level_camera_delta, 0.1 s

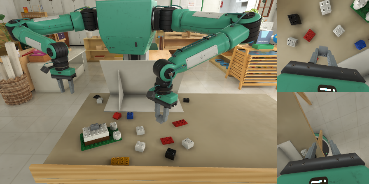R -376 364 751, 0 100 1, -98 0 22, 46. L 92 400 559, -1 100 0, -68 -1 73, 30. Base. Camera 1211, -1 45 89, 100 1 0

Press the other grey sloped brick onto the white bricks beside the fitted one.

R500500500500500500500 L463494491500482500487 B500500500
